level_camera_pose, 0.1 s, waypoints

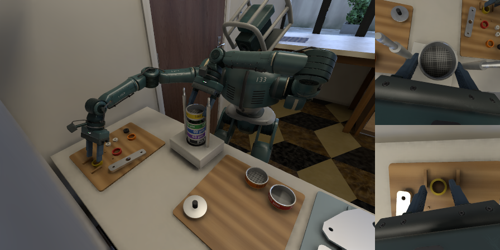R -411 521 519, -20 91 -37, -88 -1 47, 49. L 23 362 599, -42 82 -40, -68 0 73, 76. Base. Camera 573, -3 59 81, 100 4 0
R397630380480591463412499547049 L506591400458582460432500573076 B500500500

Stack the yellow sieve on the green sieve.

R397630380480591463411499546049 L506591400458582460432500573069
